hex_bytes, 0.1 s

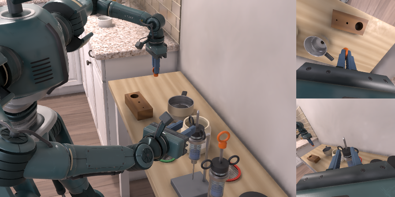R 101 567 810, 61 15 78, 78 0 -62, 30. L 31 669 1383, 1 100 0, -40 0 92, 6. Base. Camera 847, 0 51 86, 100 0 0

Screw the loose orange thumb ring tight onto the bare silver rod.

800800800800800800BA38106DF7927F87FF8B7FFF800800800
